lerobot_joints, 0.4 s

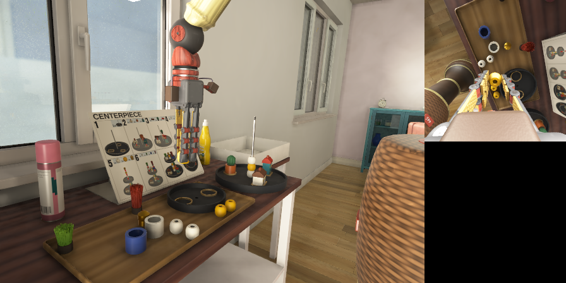R joints -10 20 34 87 1 38 -60, 600 108 207, 0 1 -100, 94 -35 0, 31. Torso joints 328. Base. Camera 198 611 361, 53 -83 -19, -84 -54 4
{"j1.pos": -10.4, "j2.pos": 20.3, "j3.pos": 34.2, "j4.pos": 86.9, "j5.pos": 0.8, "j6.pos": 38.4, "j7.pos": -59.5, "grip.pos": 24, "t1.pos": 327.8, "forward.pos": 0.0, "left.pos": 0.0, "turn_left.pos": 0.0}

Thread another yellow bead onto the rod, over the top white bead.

{"j1.pos": -0.9, "j2.pos": 17.1, "j3.pos": 32.7, "j4.pos": 88.1, "j5.pos": -0.1, "j6.pos": 41.7, "j7.pos": -56.9, "grip.pos": 22, "t1.pos": 327.8, "forward.pos": 0.0, "left.pos": 0.0, "turn_left.pos": 0.0}
